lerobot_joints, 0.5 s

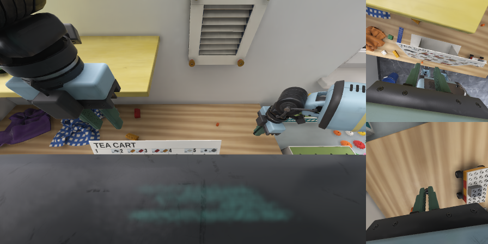R joints 113 65 -124 115 -98 65 -39, 390 -348 119, 0 0 -100, -100 1 0, 8. L joints 125 45 -76 136 -59 98 96, 259 162 403, 0 0 -100, 0 -100 0, 35. Torso joints 491. Base. Head 0 57. Camera 119 0 621, 55 0 -84, 0 -100 0
{"right_j1.pos": 113.2, "right_j2.pos": 64.8, "right_j3.pos": -124.5, "right_j4.pos": 114.8, "right_j5.pos": -97.6, "right_j6.pos": 64.5, "right_j7.pos": -39.2, "right_grip.pos": 8, "left_j1.pos": 124.9, "left_j2.pos": 44.7, "left_j3.pos": -75.9, "left_j4.pos": 136.3, "left_j5.pos": -58.5, "left_j6.pos": 98.0, "left_j7.pos": 96.0, "left_grip.pos": 32, "t1.pos": 490.9, "forward.pos": 0.0, "left.pos": 0.0, "turn_left.pos": 0.0, "pan.pos": 0.0, "tilt.pos": 57.0}

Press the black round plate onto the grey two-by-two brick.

{"right_j1.pos": 113.6, "right_j2.pos": 65.4, "right_j3.pos": -124.6, "right_j4.pos": 116.3, "right_j5.pos": -98.5, "right_j6.pos": 64.9, "right_j7.pos": -38.1, "right_grip.pos": 0, "left_j1.pos": 125.4, "left_j2.pos": 45.2, "left_j3.pos": -75.3, "left_j4.pos": 137.5, "left_j5.pos": -57.8, "left_j6.pos": 97.7, "left_j7.pos": 96.8, "left_grip.pos": 32, "t1.pos": 490.9, "forward.pos": -21.9, "left.pos": 9.3, "turn_left.pos": 0.0, "pan.pos": 0.1, "tilt.pos": 56.8}
